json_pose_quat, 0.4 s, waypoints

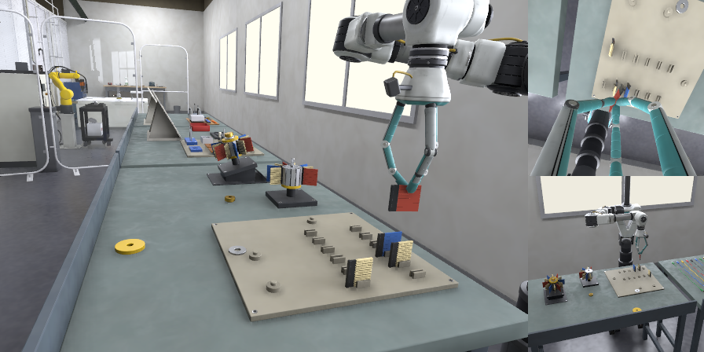R 423 5 1009, 0 0 -100, -16 -99 0, 0, tips 0 -7 199, 3 3 199, -5 3 199. Base. Camera 809 557 1179, -20 -95 -25, -98 20 4
{"arm": {"position": [0.423, 0.005, 1.009], "rotation": [0.002, -0.997, 0.082, -0.002], "gripper": 0.000, "thumb": [0.000, -0.007, 0.199], "index": [0.003, 0.003, 0.199], "middle": [-0.005, 0.003, 0.199]}, "base": [0.000, 0.000, 0.000]}

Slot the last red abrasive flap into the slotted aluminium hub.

{"arm": {"position": [0.467, -0.130, 1.024], "rotation": [0.000, -0.885, 0.466, -0.001], "gripper": 0.018, "thumb": [0.000, 0.008, 0.193], "index": [-0.018, -0.010, 0.188], "middle": [0.014, -0.008, 0.190]}}
